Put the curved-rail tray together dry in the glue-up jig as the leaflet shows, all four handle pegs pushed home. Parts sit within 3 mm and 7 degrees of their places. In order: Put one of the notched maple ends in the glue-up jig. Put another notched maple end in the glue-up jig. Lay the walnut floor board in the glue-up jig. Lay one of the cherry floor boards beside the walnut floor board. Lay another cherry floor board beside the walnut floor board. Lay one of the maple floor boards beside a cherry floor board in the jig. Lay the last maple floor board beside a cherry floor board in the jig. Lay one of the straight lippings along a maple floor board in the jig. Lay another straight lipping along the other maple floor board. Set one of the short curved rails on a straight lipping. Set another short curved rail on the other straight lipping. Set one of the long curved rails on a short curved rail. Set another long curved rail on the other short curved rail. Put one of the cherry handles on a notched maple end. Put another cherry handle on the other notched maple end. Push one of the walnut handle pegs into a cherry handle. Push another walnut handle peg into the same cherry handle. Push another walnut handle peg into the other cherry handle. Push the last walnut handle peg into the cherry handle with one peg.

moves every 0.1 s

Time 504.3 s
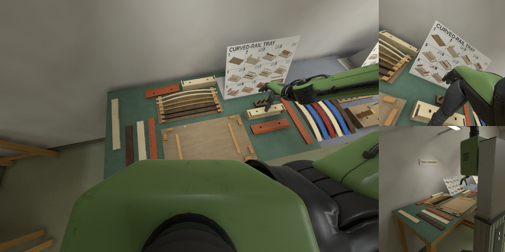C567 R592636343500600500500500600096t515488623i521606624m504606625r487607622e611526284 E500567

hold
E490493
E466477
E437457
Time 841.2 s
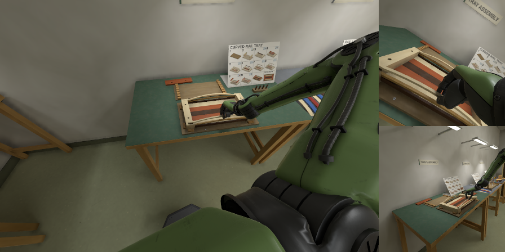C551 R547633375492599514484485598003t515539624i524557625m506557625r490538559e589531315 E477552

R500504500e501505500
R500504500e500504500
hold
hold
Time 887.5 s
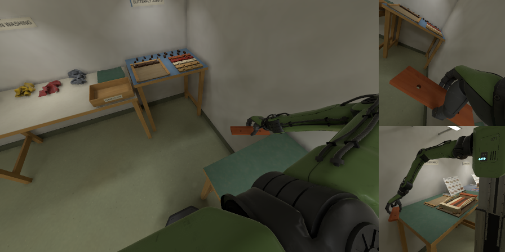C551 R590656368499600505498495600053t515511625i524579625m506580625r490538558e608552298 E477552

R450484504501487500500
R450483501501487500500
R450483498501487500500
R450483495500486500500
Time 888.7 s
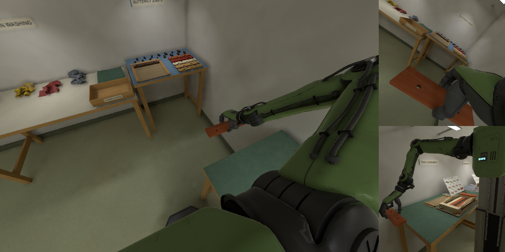C551 R550642364497600506461494592053t515511625i524579625m506580625r490538558e597538310 E477552

hold
B496500501
B488500501
B479500501
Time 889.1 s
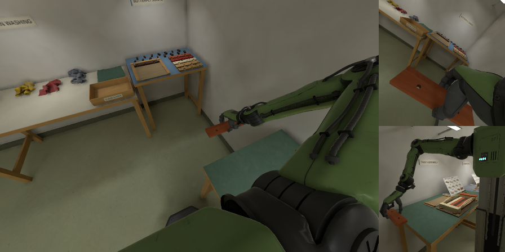C551 R550642363497600505461494592053t515511625i524579625m506580625r490538558e597538310 E477551

B471500501
B464500502
B456500503
B449500503
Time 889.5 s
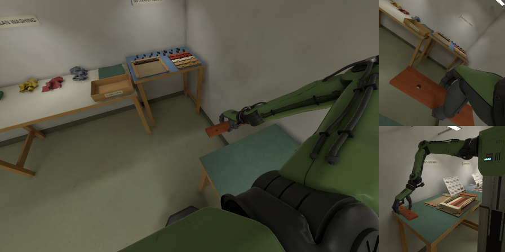C551 R550642364497600505461494592053t515511625i524579625m506580625r490538558e597538310 E477552

B444500503
B439500503
B435500504
B432500504
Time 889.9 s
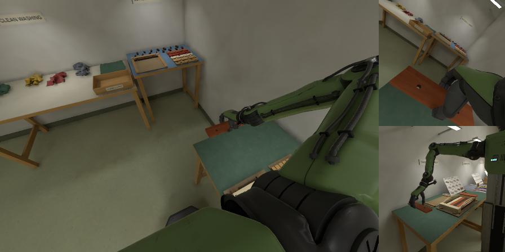C551 R550642364497600506461494592053t515511625i524579625m506580625r490538558e596538313 E477552

B430500504
B429500504
B429499504
B430499504
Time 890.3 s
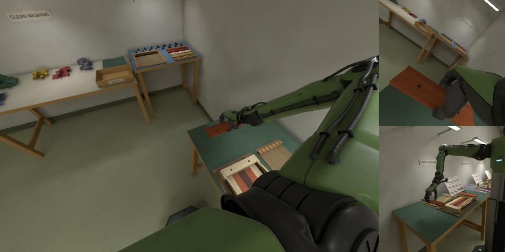C551 R550642364497600506461494592053t515511625i524579625m506580625r490538558e596538313 E477552

B433500502
B436500502
B440500503
B445500503
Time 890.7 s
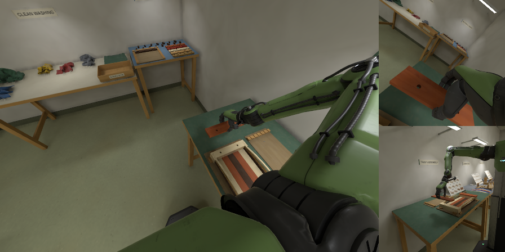C551 R550642364497600506461494592053t515511625i524579625m506580625r490538558e597538310 E477552

B451500502
B457500503
B465500503
B473500502
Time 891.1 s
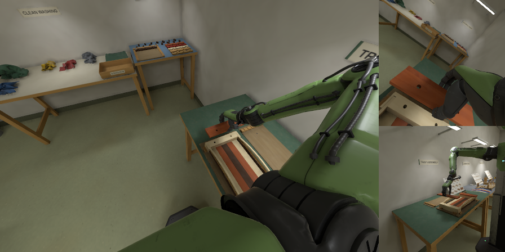C551 R550642364497600506461493592053t515511625i524579625m506580625r490538558e597538312 E477552

B481500501
B489500500
hold
hold
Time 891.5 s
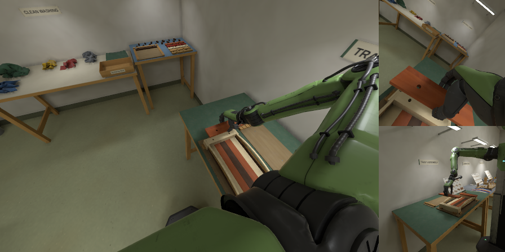C551 R550642364497600506461494592053t515511625i524579625m506580625r490538558e597538310 E477552

hold
R499500500
hold
hold
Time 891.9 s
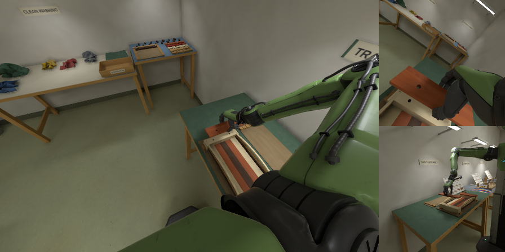C551 R550642364497600506461494592053t515511625i524579625m506580625r490538558e597538310 E477552

hold
hold
R499499503499500499500
R498498505499501499500
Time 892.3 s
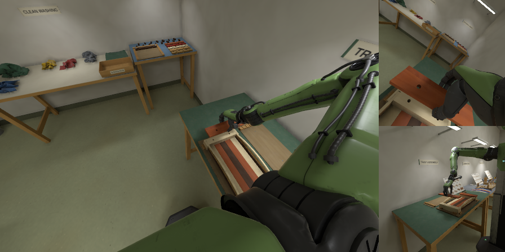C551 R549642365498600505461495592053t515511625i524579625m506580625r490538558e596538311 E477552

R498498505499501499500
R498499504499501499500
hold
hold
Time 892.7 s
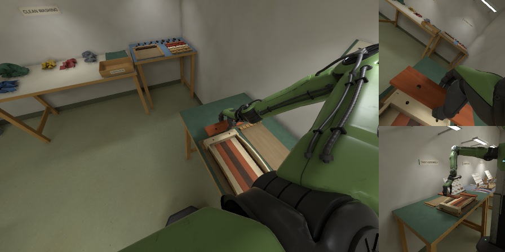C551 R549641366499600504462496593053t515511625i524579625m506580625r490538558e593535313 E477552

hold
hold
hold
R500500499
hold
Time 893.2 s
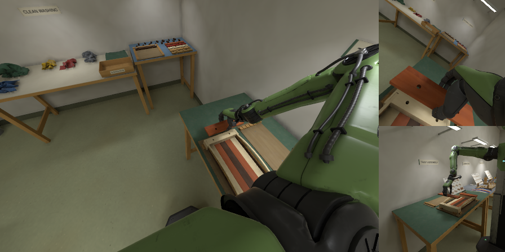C551 R549641366499600504462496593053t515511625i524579625m506580625r490538558e593535313 E477552

R500500499501500499500
R500500499
R500500499
hold
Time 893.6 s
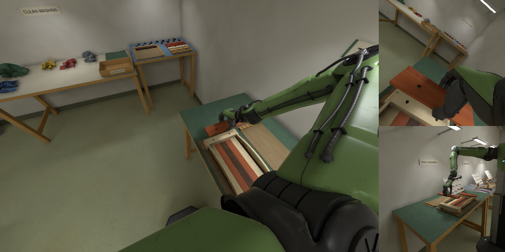C551 R549642365500600505462495593053t515511625i524579625m506580625r490538558e593536313 E477552

hold
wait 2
R499500499
hold
R500500499
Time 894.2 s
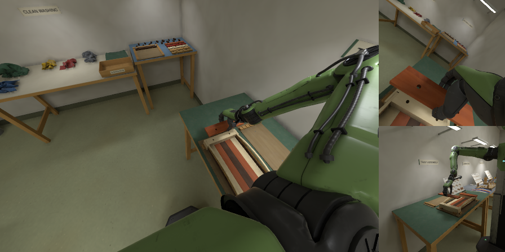C551 R549642365500600505462495593053t515511625i524579625m506580625r490538558e594536313 E477552

hold
hold
hold
R499504500e500504500
R499511500e500512500
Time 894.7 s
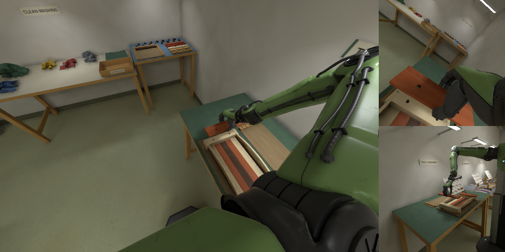C551 R549642365500600505462495592053t515511625i524579625m506580625r490538558e594536313 E477551

R500519500e499518501
R500525500e496520503
R499528500e494521505
R499526501e497521503
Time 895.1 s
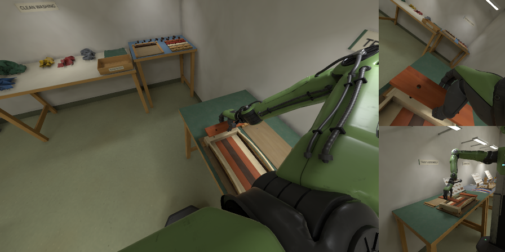C551 R550643365500600504463497593053t515511625i524579625m506580625r490538558e593536314 E477552

R499524501e499522501
R499524500e500522500
R499523500e500522500
R499519501e504523496
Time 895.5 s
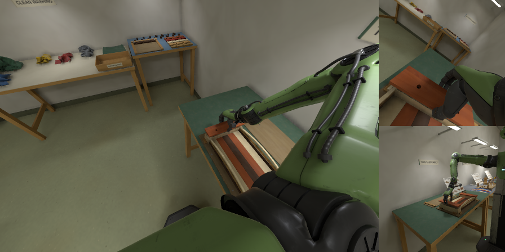C551 R550643365500600504463497593053t515511625i524579625m506580625r490538558e593536314 E477552

R499510501e504515496
Re502505498
hold
hold
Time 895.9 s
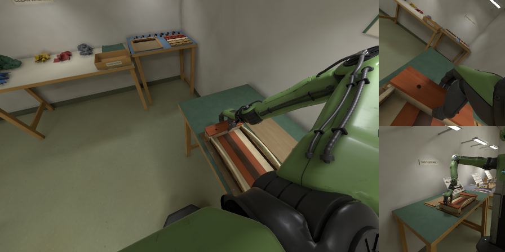C551 R549642365500600505462495592053t515511625i524579625m506580625r490538558e594536313 E477552

hold
hold
R499500500
R499500501499500501500
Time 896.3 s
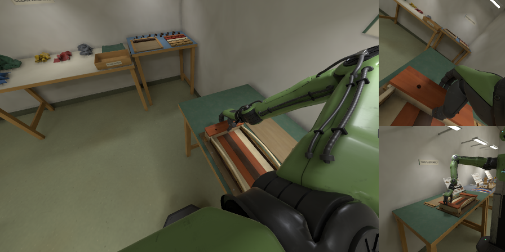C551 R549642365500600505462495593053t515511625i524579625m506580625r490538558e594536313 E477552

hold
hold
hold
R499501500
R499504500
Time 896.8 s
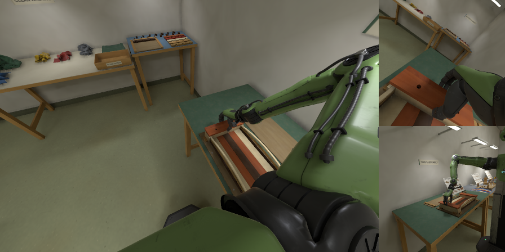C551 R549642365499600504462496593053t515511625i524579625m506580625r490538558e593536313 E477552

R499505500
hold
hold
hold
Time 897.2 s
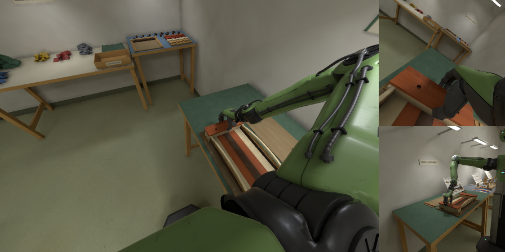C551 R549641366499600504462496593053t514511625i524579625m506580625r490538558e593535313 E477552

R500501500t501512499i500494499m500495499
Rt500504500i500498500m500498500
Rt500499500i500501500m500501500
Rt500498500i500502500m500502500
Rt500497500i500503500m500503500
Rt500496500i500504500m500504500
Rt500496500i500506500m500506500r500501504
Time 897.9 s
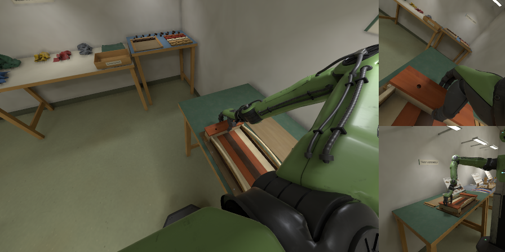C551 R549642365499600504462496593061t514507625i524583625m507583625r490538558e593535313 E477552

Ri500505500r500501505
Rt501499500r500501505
Rr500501504
hold
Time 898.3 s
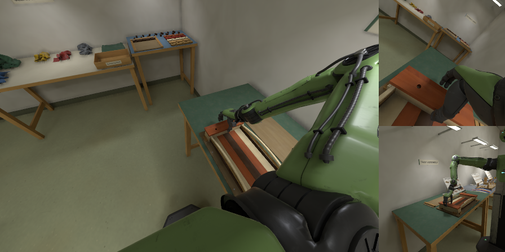C551 R549642365499600504462496593068t515505625i524588625m507588625r490539564e593535313 E477552

hold
Rt500504500i500494500m500495500
hold
R500500500t500504500i500494500m500495500
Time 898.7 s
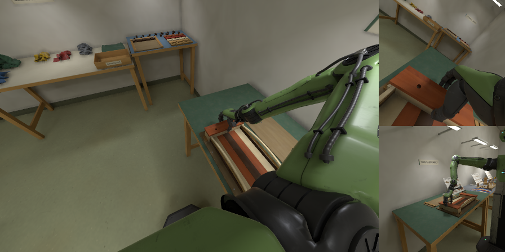C551 R549642365499600504462496593060t515508625i524582625m507583625r490540566e593535313 E477552

Rt500504500i500494500m500495500
Rt500504500m500495500
Rt500499500i499500500m500495500
Rt500503500i499499500m500499500
Rt500509499i499496500m500498499r500501499
Rt501516499i500493500m499495499r500500497
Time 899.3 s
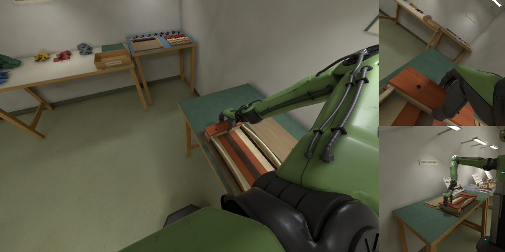C551 R549642366499600504462496593055t515510624i523579625m507580625r490540565e593536313 E477552

hold
Rt501516499i500491499m500492499r500500497
Ri499491499r500500497
Rr500500497
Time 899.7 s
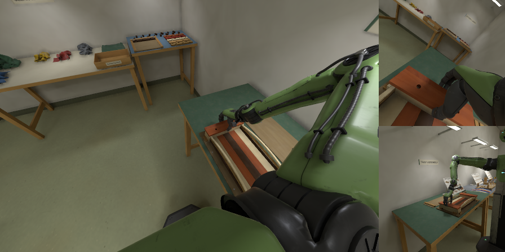C551 R549642366499600504462496593053t515511625i524579625m507579625r490540561e593536313 E477552

Rr500500497
hold
Rr500498499
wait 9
R500499500
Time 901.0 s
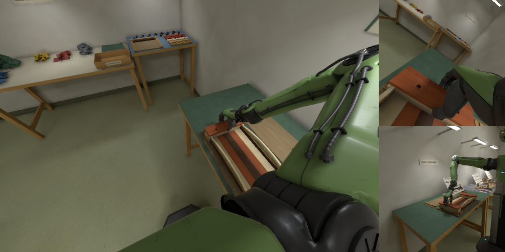C551 R549642366499600504462496593053t515511625i524579625m507579625r490538558e593536313 E477552

R500497500e499496501
R500495500e499495501
hold
hold
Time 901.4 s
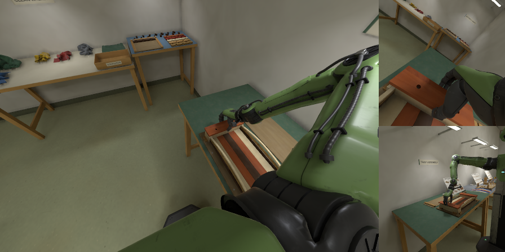C551 R549642366499600504462496593053t515511625i524579625m507579625r490538558e593536313 E477552

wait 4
R500500500
hold
hold
hold
R500501500
R500503500
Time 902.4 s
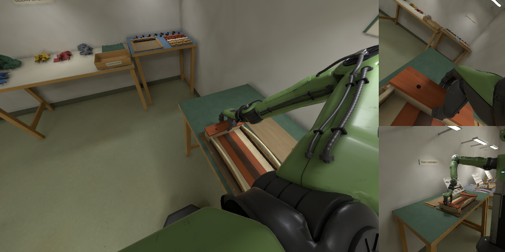C551 R549642366499600504462496593053t515511625i524579625m507579625r490538558e594536313 E477552

R499504500
hold
hold
hold
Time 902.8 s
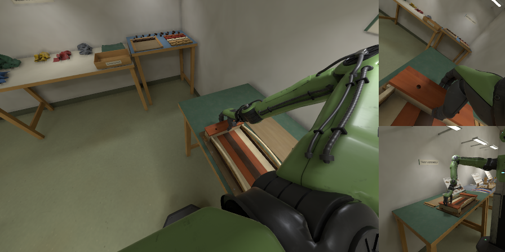C551 R549641366499600504462496593053t515511625i523578625m507579625r490538558e593536313 E477552

Rt501515499
Rt500507500i500496500m500497500
Rt500499500i500501500m500501500
Rt500498500i500502500m500502500
Rt500498500i500503500m500503500
Rt500497500i500504500m500504500
Rt500495500i500507500m500507500r500500502
Rt500497500i500506500r500501505
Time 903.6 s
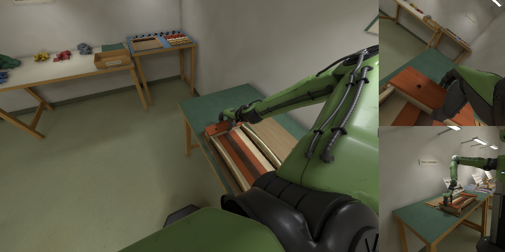C551 R549642366499600504462496593064t515506625i524585626m507585626r490538559e593536313 E477552

Rt500499500r500502506
hold
Rr500501503
hold
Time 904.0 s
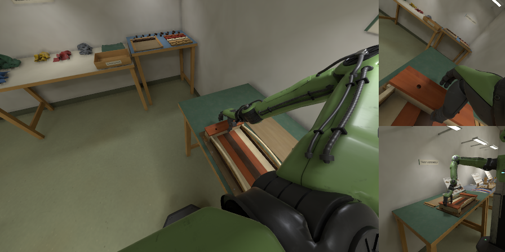C551 R549642366499600504462496593068t515505625i524588626m507588626r490540565e593536313 E477552

hold
R500499500
R500494500e500493500
R500486500e499485501
R500480499e500480500
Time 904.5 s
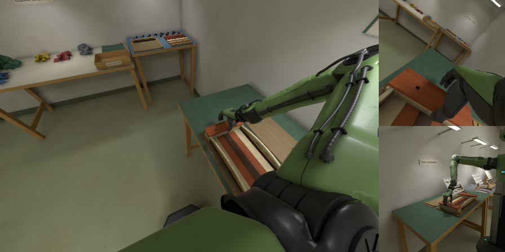C551 R549641366499600504462496593068t515505625i524588626m507588626r490540566e593535313 E477552

R500480499e500480500
R500485499e500485500
hold
hold
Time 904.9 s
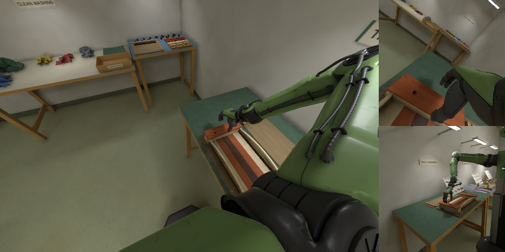C551 R549642366499600504462496593068t515505625i524588626m507588626r490540566e594536313 E477551

hold
hold
hold
hold
Rt500498500i498504500m499493498
